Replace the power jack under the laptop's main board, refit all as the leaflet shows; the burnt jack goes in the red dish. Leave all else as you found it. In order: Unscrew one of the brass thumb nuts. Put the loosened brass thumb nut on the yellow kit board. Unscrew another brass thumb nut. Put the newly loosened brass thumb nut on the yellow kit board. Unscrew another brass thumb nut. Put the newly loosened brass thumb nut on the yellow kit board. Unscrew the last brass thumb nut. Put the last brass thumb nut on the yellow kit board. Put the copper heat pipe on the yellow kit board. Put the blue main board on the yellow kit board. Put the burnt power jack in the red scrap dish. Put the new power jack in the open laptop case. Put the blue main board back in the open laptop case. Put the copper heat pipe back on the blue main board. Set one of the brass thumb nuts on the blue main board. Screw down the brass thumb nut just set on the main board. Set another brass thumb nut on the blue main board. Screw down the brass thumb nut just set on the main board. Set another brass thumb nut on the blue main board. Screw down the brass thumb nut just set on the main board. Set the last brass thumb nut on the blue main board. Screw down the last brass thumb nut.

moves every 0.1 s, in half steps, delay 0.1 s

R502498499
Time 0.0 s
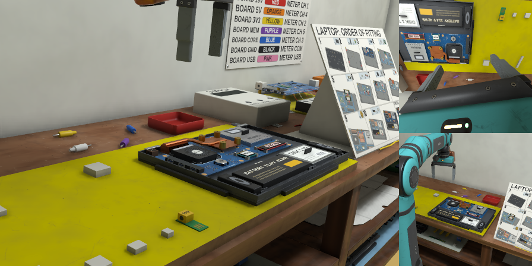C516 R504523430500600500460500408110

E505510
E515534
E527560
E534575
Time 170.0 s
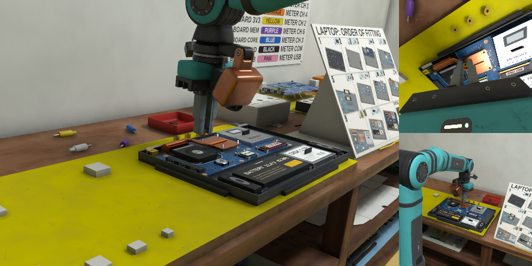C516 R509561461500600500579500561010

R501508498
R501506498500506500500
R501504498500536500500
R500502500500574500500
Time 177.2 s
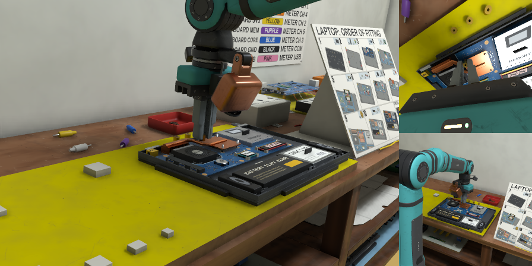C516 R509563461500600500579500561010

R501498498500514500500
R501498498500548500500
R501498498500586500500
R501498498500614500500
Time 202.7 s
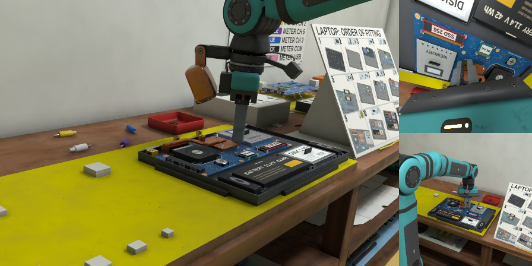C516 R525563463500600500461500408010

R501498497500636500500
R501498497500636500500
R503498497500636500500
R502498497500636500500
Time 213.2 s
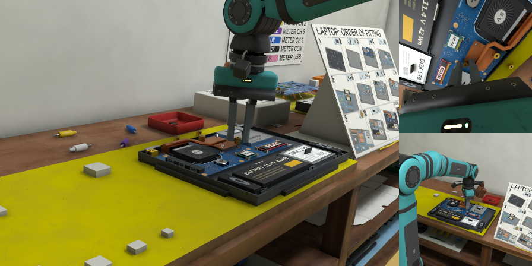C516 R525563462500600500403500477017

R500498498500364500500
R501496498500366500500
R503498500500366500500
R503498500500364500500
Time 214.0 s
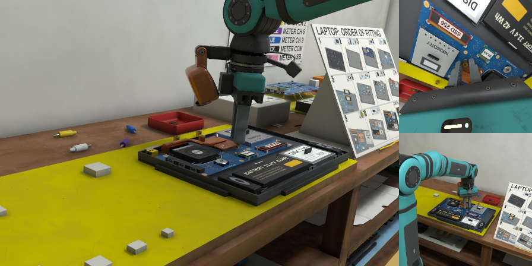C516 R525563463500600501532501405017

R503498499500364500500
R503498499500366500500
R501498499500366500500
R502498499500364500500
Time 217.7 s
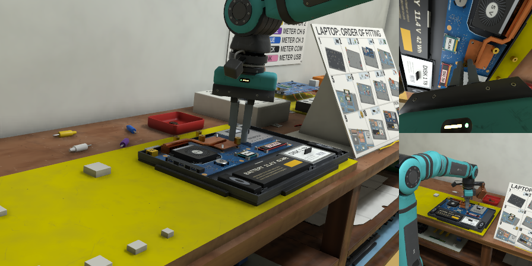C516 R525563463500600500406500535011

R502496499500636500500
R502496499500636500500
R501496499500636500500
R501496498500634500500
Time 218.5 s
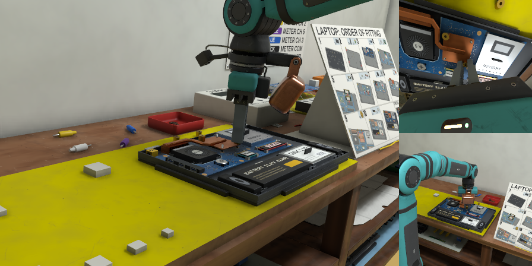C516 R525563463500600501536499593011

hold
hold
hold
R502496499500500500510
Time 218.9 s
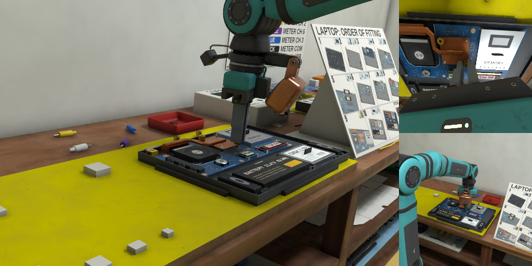C516 R525563463500600500539500592011

R501496497500500500507
hold
hold
R502498499500486500500
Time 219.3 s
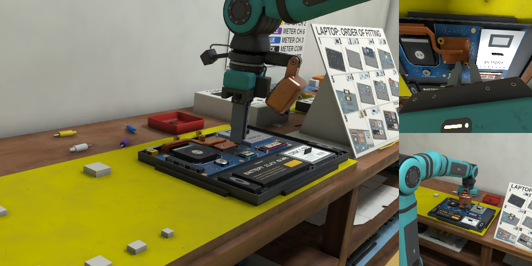C516 R525563462500600500539500592018

R502498499501450502500
R502498499501414502500
R502498499500386500500
R500498500502372500500
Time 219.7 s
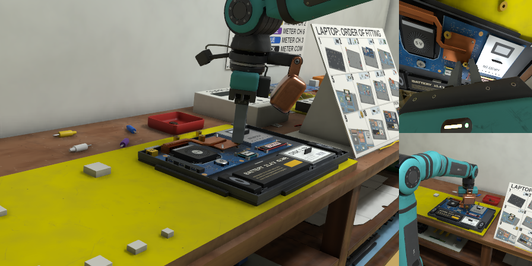C516 R525563463500600500497500600018

R500498498502366500500
R500498498502364500500
R501498498500364500500
R501498498500364500500
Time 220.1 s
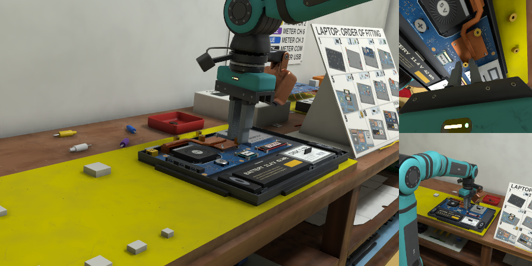C516 R525563463500600500418500557018

R502498499500364500500
R502498499500364500500
R502498499502364499500
R502498498502364500500
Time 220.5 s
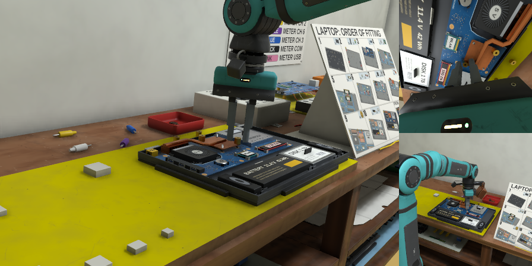C516 R525563463500600500401500488018

R502498498500366502500
R501496498499366502500
R501498498500366500500
R501498499500364500500
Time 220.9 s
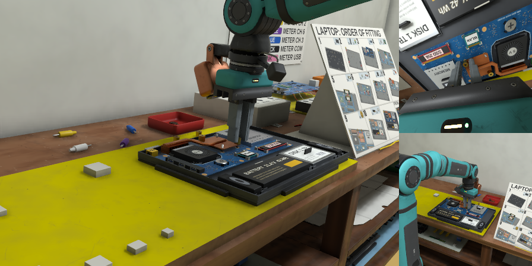C516 R525563463500600500442500418018

R502498499500364500500
R502498499500364500500
R502498500500364500500
R502498498500364500500
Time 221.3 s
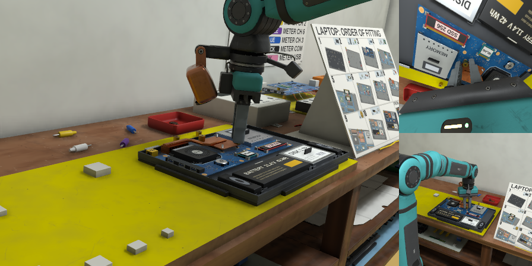C516 R525563463500600500522500402018

R500498498500364500500
R501496498500364500500
R501496498500364500500
R502498499500366500500
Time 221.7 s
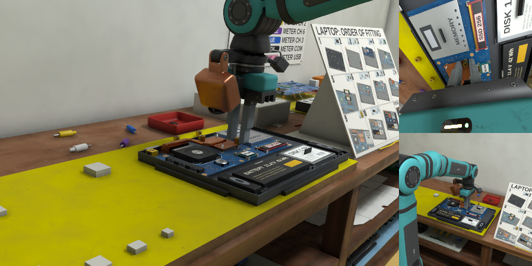C516 R525563462500600500587500451018

R502498499500366500500
R500498500500368500500
R500498500500376500500
R500498498500398500500
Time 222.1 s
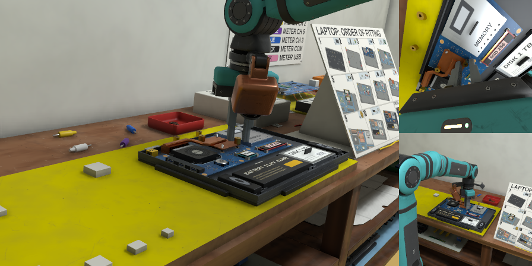C516 R525563463499600500593501538018

R503498499500438500500
hold
R501498498501494498500
R501498498501500498482
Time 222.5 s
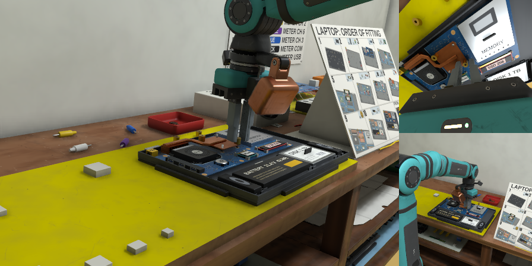C516 R525563463500600500584500555018

hold
hold
hold
R501498498500514500500
R501498498500548500500
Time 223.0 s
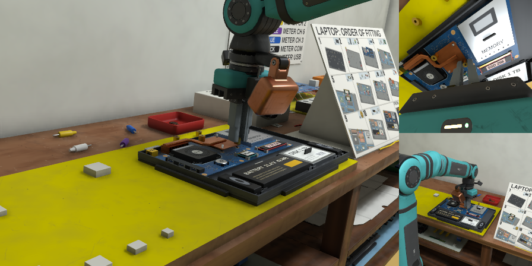C516 R525563463500600500584500554011

R501498498500586500500
R501498498500614500500
R501498498499628502500
R500498498500632502500
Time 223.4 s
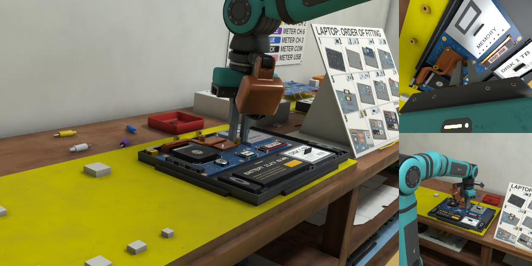C516 R525563463500600500600500504011

R500498498500634502500
R501498498501636502500
R502498499501624502500
R502498499500596500500
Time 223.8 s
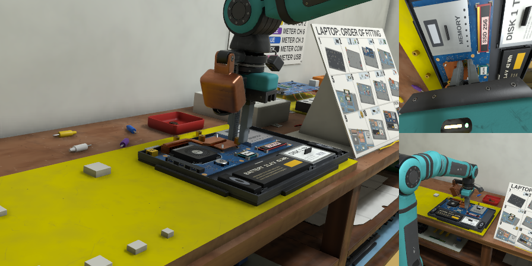C516 R525563463500600500564500423011

R501498498500568500500
R501498498500550500500
R501498498500544500500
R501498498500544500500
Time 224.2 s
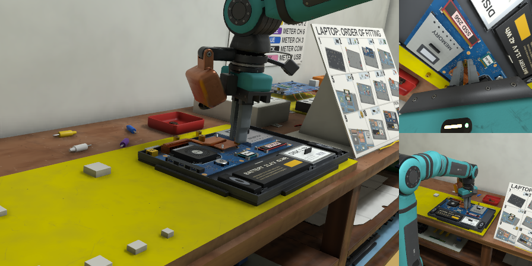C516 R525563463500600500535500406011

R501498498500544500500
R501498498500496500500
hold
hold
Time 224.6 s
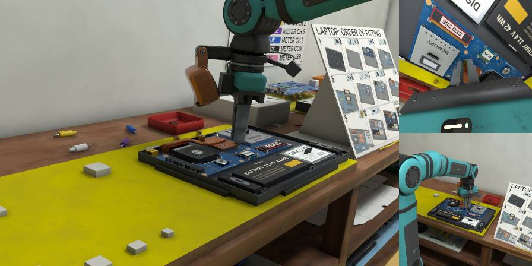C516 R525563463500600500522500402011

hold
R502498499500498500500
R502498499500502500500
R502498499500530500500
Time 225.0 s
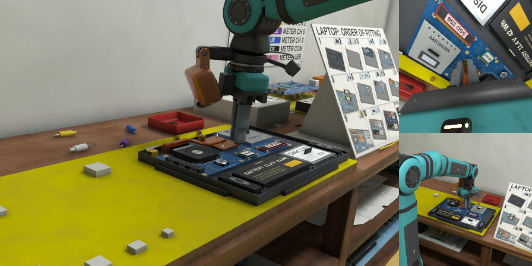C516 R525563463500600500527500404011

R502498499500566500500
R500498498500594500500
R500498498500604500500
R500498498500604500500
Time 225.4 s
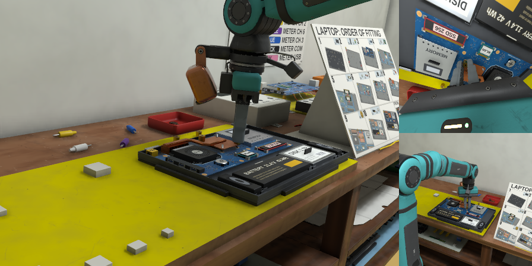C516 R525563463500600500480500402011

R502498498500600500500
R502498499502570499500
R502498499502538499500
hold
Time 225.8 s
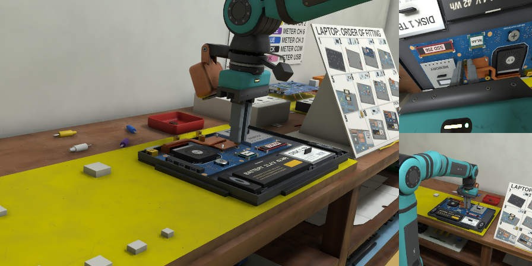C516 R525563463500600500438500422010

R502498499500502500510
R502498499500500500508
hold
hold
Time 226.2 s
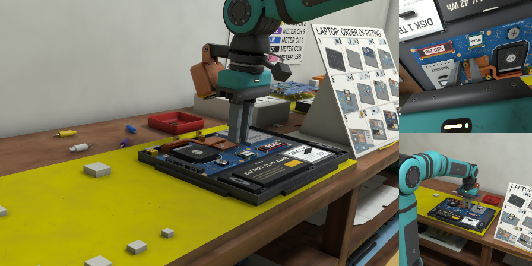C516 R525563463500600500437500422018

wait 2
R502488499
R500480500501502502500
R493478508
R485484520500504500500
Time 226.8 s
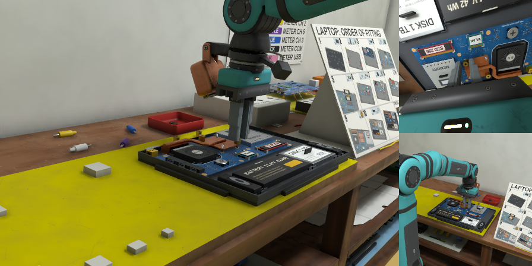C516 R525561463500600500437500423018

R471490540500504500500
R459494557500504500500
R449496572500504500500
R441498582500504500500
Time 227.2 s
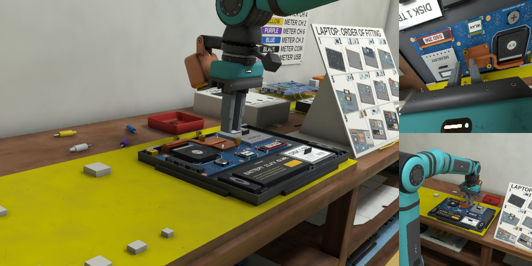C516 R520560470500600500435500424018

R442502582
R449506572501504502500
R464514550
R478518530
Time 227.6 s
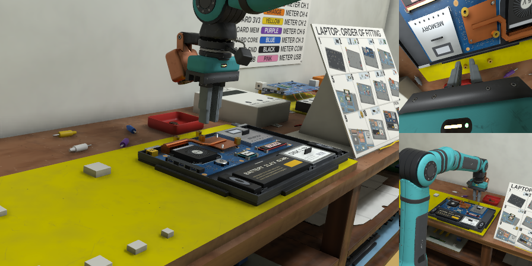C516 R510561484500600500433500426018

R491516514
hold
R500500500500502500500
hold
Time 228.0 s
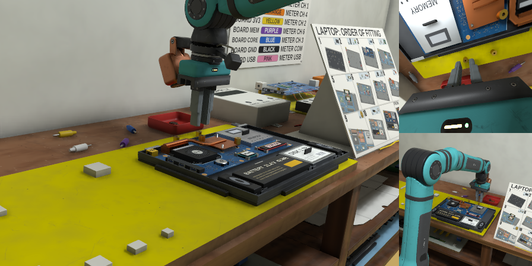C516 R508563487500600500433500426018

hold
R500506497
R502516496
R502522496
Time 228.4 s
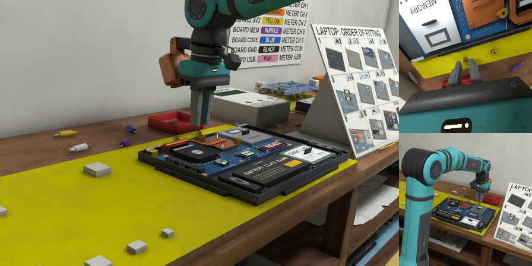C516 R508564487500600500432500427018

R501522499
R501516499
R501512499
hold
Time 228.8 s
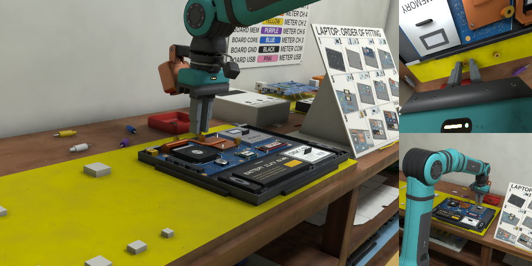C516 R508568487500600500432500427018

hold
hold
R501496499500500500481
hold
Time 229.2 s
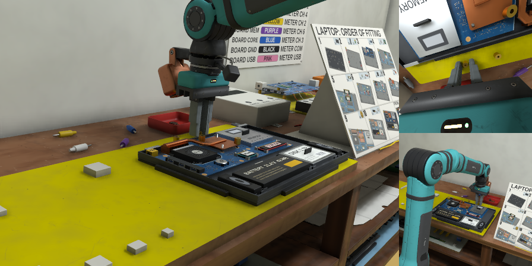C516 R508569487500600500432500427011

hold
hold
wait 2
R500488497501460501500
R500478497501420501500
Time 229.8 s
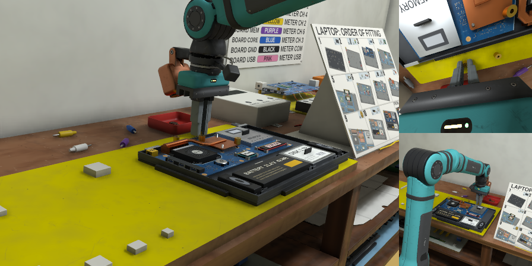C516 R508568487500600500442500419010

R502472496501386502500
R502474496500374500500
R505472492500368500500
R508468485500366500500
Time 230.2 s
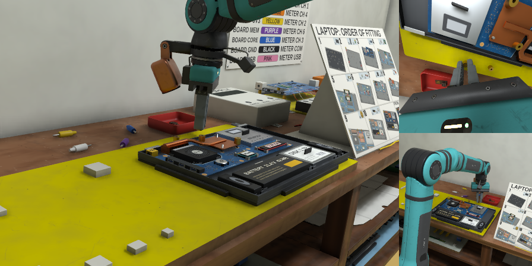C516 R508563487499600500515500401010

R515468471500364500500
R521472458500364500500
R525480450501366498500
R525488446501366498500
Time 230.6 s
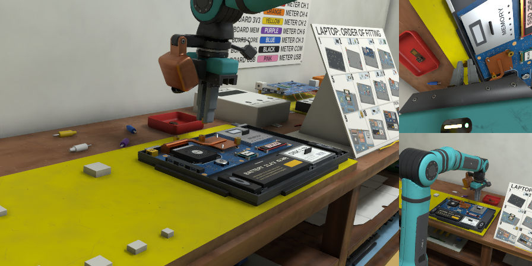C516 R511559481499600500577500436010

R525494448500366500500
R525498453500364500500
R520500461500368500500
R516502471500376500500
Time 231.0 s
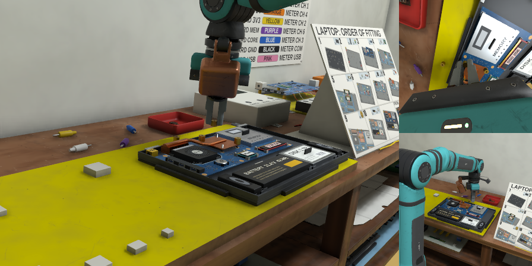C516 R515559472499600500599501514010

R509502481500404500500
R505500491500444500500
hold
hold
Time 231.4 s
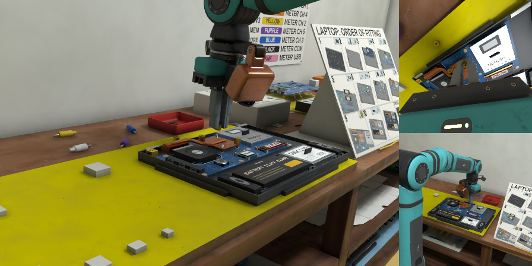C516 R516560470499600500584501554010

R501498498
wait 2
R500500496500498500500
R500502496
R502506497
R501508498
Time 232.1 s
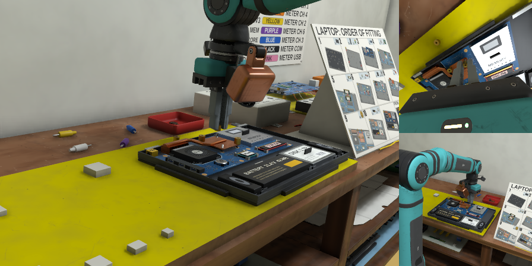C516 R516560470499600500584501555010

R501508498
R500508500
R501508498
R501506498500520500500
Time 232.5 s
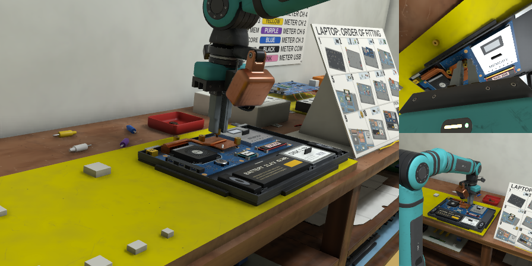C516 R516562470500600500584501555010

R501502498500556500500
R501498498500594500500
R501498498500618500500
R501498498500630500500
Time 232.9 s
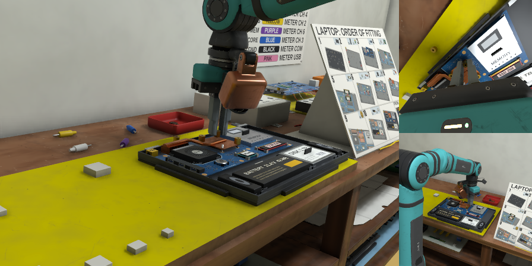C516 R516563470500600500598500520010

R502498498500634500500
R502498498500636500500
R501498497500636500500
R502498499500636500500
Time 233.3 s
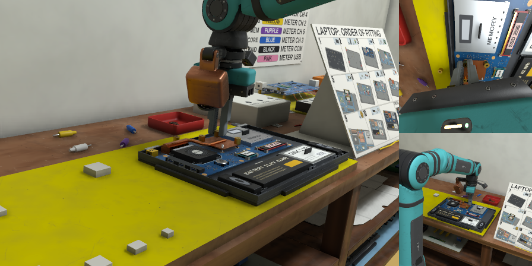C516 R516563470500600500582500442010

R502498499500636500500
R501498498500634500500
R501498498500634500500
R502498498500636500500
